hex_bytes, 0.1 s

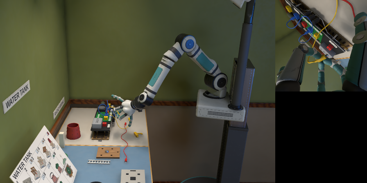R -115 746 1703, -72 56 41, -47 4 -88, 10, tips 0 -13 132, 111 -36 130, 8 11 132, -7 11 132, -111 -36 130. Base. Camera 902, 1 33 94, 100 -3 0

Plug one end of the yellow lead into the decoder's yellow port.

7A37D98F97D17CF795FFF800800800800800800800800800800800800800800800800800800
